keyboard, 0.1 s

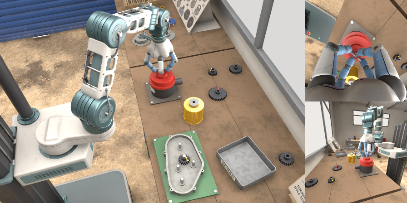R -27 878 991, 0 100 0, 100 0 0, 39, tips 0 -29 157, 19 0 153, 0 29 157, -18 0 153. Camera 1024, -6 74 67, 100 7 0

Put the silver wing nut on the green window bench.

> q11 x15
